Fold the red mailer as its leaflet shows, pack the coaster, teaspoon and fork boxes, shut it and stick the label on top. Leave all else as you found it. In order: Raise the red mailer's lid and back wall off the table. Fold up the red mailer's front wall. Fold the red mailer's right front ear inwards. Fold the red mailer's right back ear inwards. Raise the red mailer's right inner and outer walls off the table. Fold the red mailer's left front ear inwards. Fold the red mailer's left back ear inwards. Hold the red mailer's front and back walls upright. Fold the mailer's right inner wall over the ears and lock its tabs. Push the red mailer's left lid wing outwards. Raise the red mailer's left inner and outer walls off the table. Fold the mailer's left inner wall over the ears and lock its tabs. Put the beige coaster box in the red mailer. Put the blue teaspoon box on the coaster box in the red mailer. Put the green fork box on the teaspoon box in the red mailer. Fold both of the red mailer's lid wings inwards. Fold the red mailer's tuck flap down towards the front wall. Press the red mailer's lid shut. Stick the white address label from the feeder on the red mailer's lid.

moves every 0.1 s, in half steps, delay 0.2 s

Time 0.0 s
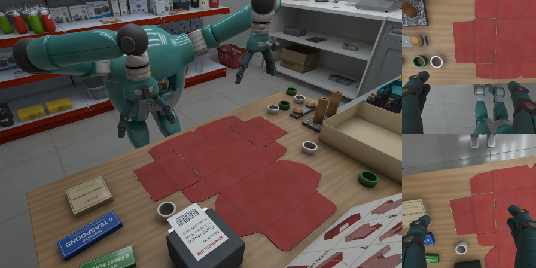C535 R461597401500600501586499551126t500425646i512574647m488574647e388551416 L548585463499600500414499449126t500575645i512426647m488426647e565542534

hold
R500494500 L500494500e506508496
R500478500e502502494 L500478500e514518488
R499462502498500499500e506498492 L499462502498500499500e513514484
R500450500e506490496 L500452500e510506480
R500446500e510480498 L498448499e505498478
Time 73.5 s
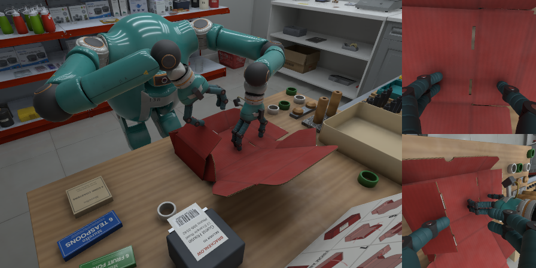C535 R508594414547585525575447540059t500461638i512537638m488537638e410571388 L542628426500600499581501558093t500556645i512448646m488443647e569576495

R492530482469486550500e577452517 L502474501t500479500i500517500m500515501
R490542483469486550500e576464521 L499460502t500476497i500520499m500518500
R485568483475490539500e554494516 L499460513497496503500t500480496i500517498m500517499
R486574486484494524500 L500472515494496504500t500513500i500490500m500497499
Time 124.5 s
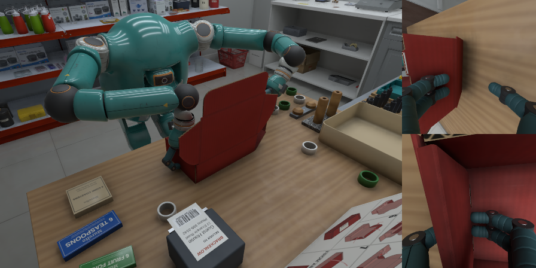C535 R483633395488599491580515559005t500487627i512510628m488510628e416572388 L549613444447575461560566545062t500540639i512461639m488461639e580577542

L429496447
L437504452
L458504465506500490500
L476504479516500478500m500498500
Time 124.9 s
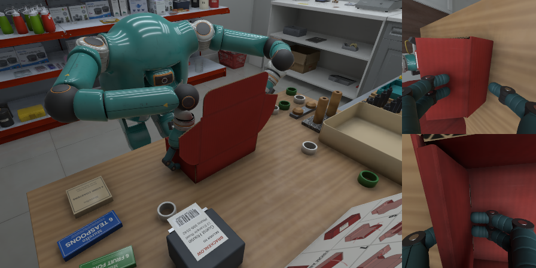C535 R483633395488599491580515559005t500487627i512510628m488510628e416572388 L533611433442570458556572542061t500540639i512461639m488462640e580582531

L485504485520500472500e494462441
L486506486522500472500
L490508487520500472500
L493512491520500474500
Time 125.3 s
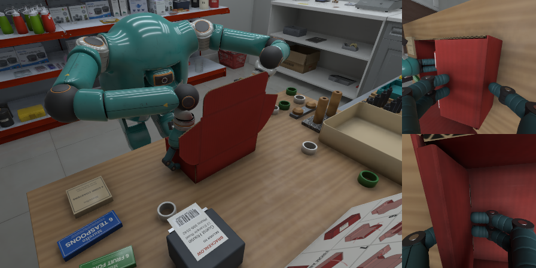C535 R483633395488599491580515559005t500487627i512510628m488510628e416572388 L528612429454582466566557549062t500540639i512461639m488462639e578579519

L494512493520500474500
L494512493520500474500t500499499
L496514494520500474500
L498516495520500474500m500501500
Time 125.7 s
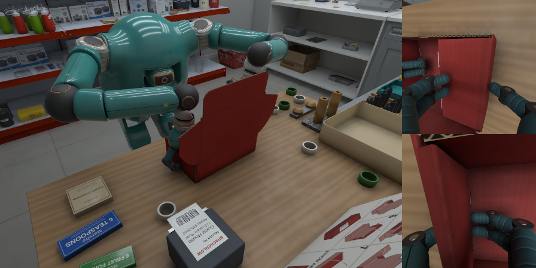C535 R483633395488599491580515559005t500487627i512510628m488510628e416572388 L527614428472594479575535556062t500540639i512462639m488461640e575573507

L500516496520500474500t500499499i500501499m500501499
L500518496519500475500t500498497i500503496m500504496
L503526499514500482500t500497499i500502500m500502500
L504536500506500490500t500494499i500504500m500505500
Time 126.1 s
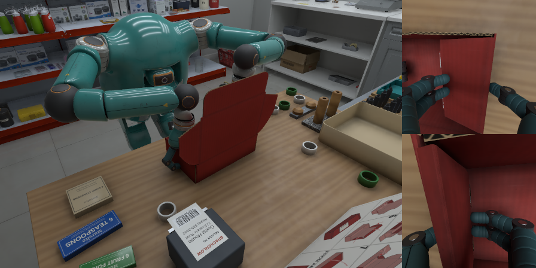C535 R483633395488599491580515559005t500487627i512510628m488510628e416572388 L526617428491599493580511559060t500539638i512462639m488462639e570569496

L504542500505500493500t500490498i500507499m500508499
L504540500504500495500i500506499m500506499
L506530502t500497499i500503499m500502499
L506518502t500498499i500501499m500501499
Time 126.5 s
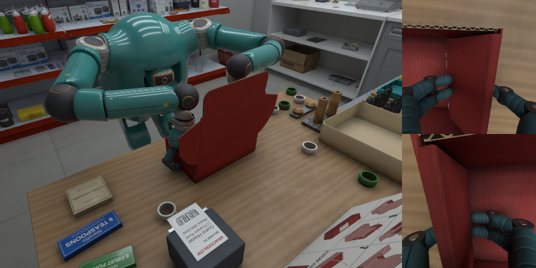C535 R483633395488599491580515559005t500487627i512510628m488510628e416572388 L527624428499600499580501560048t500533635i512468637m488468637e567571492

L506512502t500498499i500502499m500501499
L507510503t500500499i500500499m500500499
L507508503t500502500i500499499m500499499
L507506503t500502499i500499498m500499498
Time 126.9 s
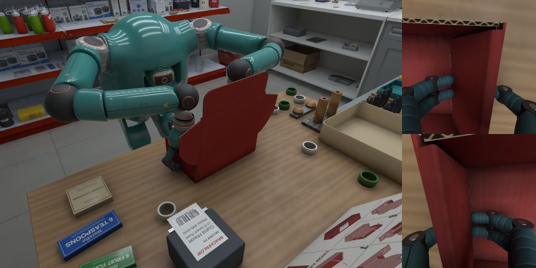C535 R483633395488599491580515559005t500487627i512510628m488510628e416572388 L528627429499600500580501560044t500530634i512469636m488469636e567573492

L509506504i500500498m500500498
Lt500500498i500501498m500501498e503492503
L504502500i500502498m500502498
hold
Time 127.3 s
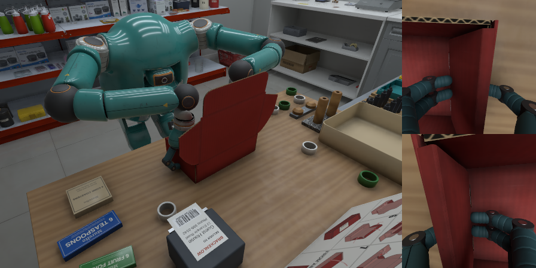C535 R483633395488599491580515559005t500487627i512510628m488510628e416572388 L530628430499600500580501560048t500532633i512467634m488467634e568573494

L501502498
Lt500499499i500502499m500502499
L503502499
L504502500501500498500i500502499
Lm500502499
Lt500497498i500506497m500505497
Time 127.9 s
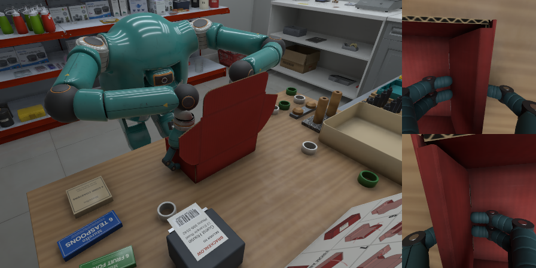C535 R483633395488599491580515559005t500487627i512510628m488510628e416572388 L530628430499600500580501560046t500531631i512468632m488468633e569572494

hold
hold
Lt500498499i500504499m500504499
Li500504499
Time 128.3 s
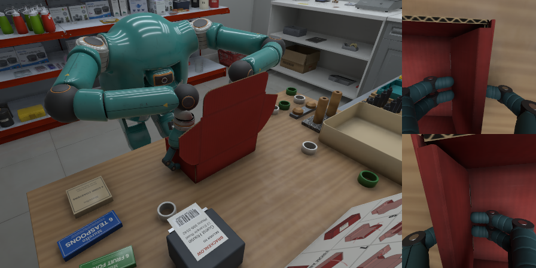C535 R483633395488599491580515559005t500487627i512510628m488510628e416572388 L530628430500600500580500560040t500528629i512471630m488471631e569572494

L503500499
L503498499t500499500m500503499
L503498499t500499500
L503498499t500499500
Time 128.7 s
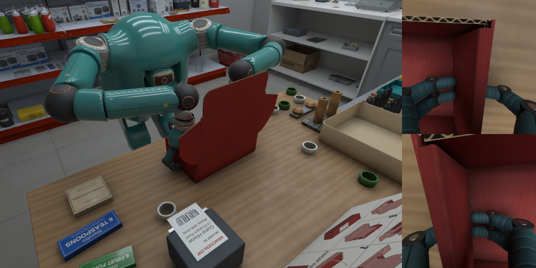C535 R483633395488599491580515559005t500487627i512510628m488510628e416572388 L530628430500600500580500560037t500527628i512472630m488472630e569572494

L503496499t500499500i500503500
Lt500499500m500503500
L503498499t500499500
L504498500t500499500i500503499
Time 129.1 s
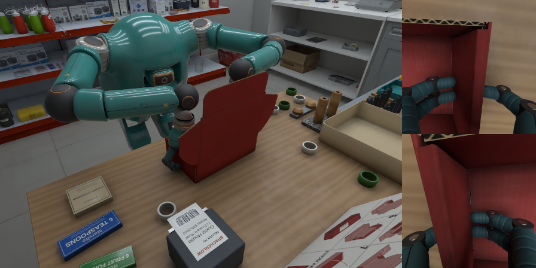C535 R483633395488599491580515559005t500487627i512510628m488510628e416572388 L530627431500600500580500560035t500526629i512473630m488473630e569571494

Lt500499500i500503499m500503499
Lt500499500
Lt500499500i500503499
Li500503499
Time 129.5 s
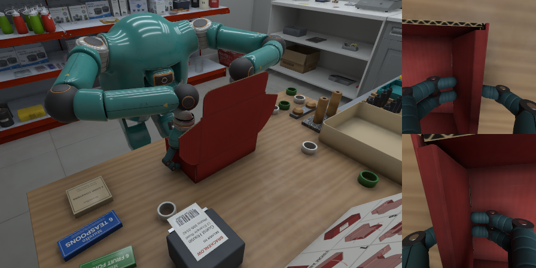C535 R483633395488599491580515559005t500487627i512510628m488510628e416572388 L530626431500600500580500560034t500525629i512474630m488474630e569571494

hold
Lt500499499i500503499
Lt500499500m500503500
L503500499t500499500
L503496499i500503499
L503496499t500499500i500503500m500503499
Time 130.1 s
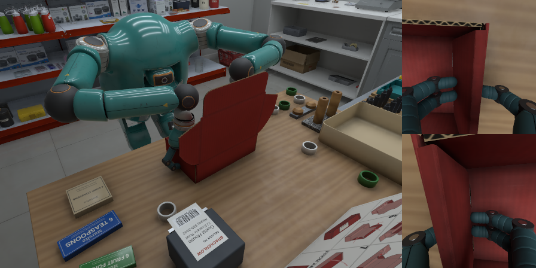C535 R483633395488599491580515559005t500487627i512510628m488510628e416572388 L530626431500600500580500560031t500523628i512475630m488475630e569571494

L503496499
L503496499t500499500i500503500
L503498499t500499500i500503499m500503499
Lt500499500i500503499
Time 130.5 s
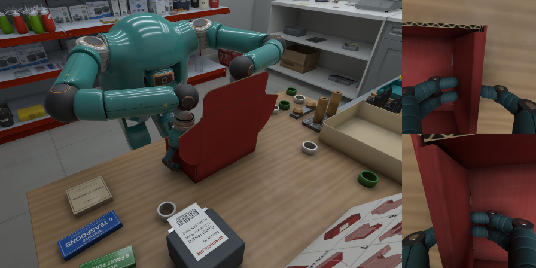C535 R483633395488599491580515559005t500487627i512510628m488510628e416572388 L530625431500600500580500560029t500523628i512476631m488476630e569570494

Lt500499500i500503499
Li500503499
hold
Li500503499m500503499
L503500499t500499499
L503498499i500503499
L503496499t500499500i500503499
L503496499i500503499
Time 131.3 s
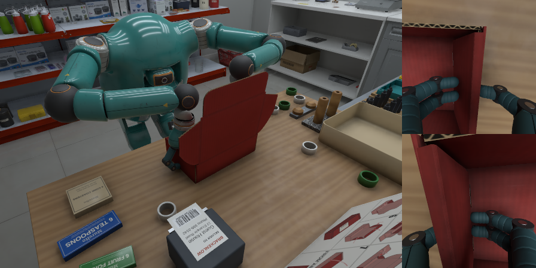C535 R483633395488599491580515559005t500487627i512510628m488510628e416572388 L530624431500600500580500560027t500521628i512477630m488478630e569570494

L503496499
L503496499t500499500i500503499m500502500
hold
Lm500502500
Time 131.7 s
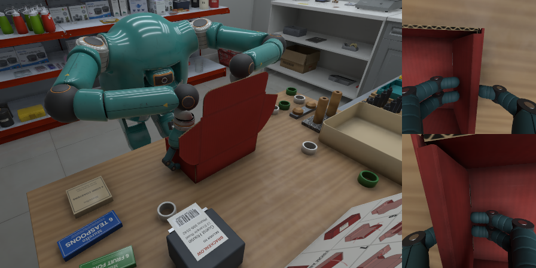C535 R483633395488599491580515559005t500487627i512510628m488510628e416572388 L531623431500600500580500560025t500520628i512478630m488478630e569569494

Lt500499500i500503499m500503499
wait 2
Li500503499
L503500497
L503498497
L501496498t500499500
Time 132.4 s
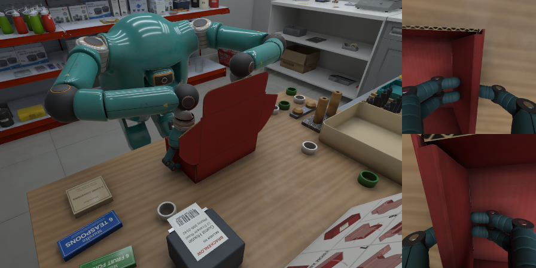C535 R483633395488599491580515559005t500487627i512510628m488510628e416572388 L531622431500600500580500560023t500519628i512479630m488479630e569569494

L501496498
L503496499i500503500
L503496499m500503500
Li500503499
